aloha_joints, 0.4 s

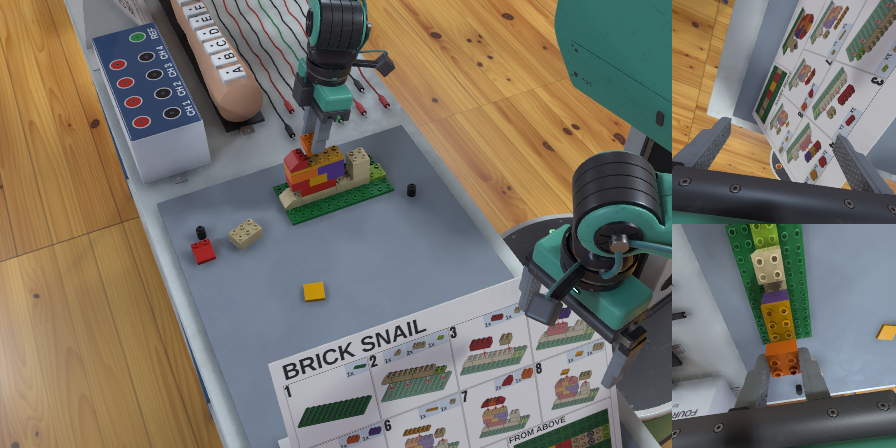R joints 118 52 -122 117 -92 70 75, 556 -267 148, 22 -5 -97, 21 98 0, 31. L joints 112 49 -96 94 105 -100 45, 602 297 298, 1 0 -100, 0 -100 0, 110. Torso joints 535. Base. Camera 1057 545 1020, -36 -55 -75, -81 58 -3
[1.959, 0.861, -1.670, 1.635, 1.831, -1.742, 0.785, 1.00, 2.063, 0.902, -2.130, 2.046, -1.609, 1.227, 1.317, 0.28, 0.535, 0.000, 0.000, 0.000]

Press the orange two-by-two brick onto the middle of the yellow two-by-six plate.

[1.959, 0.861, -1.670, 1.635, 1.831, -1.742, 0.785, 1.00, 2.042, 0.900, -2.136, 2.047, -1.631, 1.213, 1.328, 0.00, 0.535, 0.000, 0.000, 0.000]
